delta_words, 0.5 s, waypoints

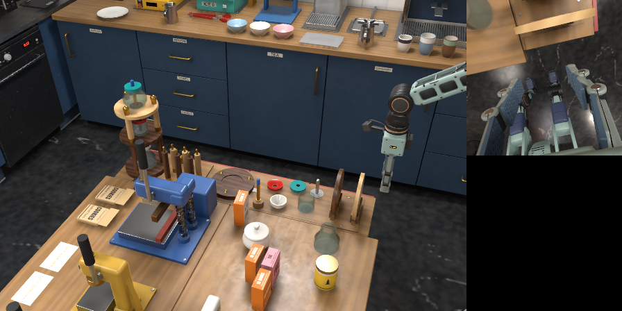R 441 963 1145, 1 100 0, 31 0 95, 68. Base. Camera 1172, -2 60 80, 100 3 0

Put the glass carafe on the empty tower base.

R left 165 down 80 near 93 cw 3
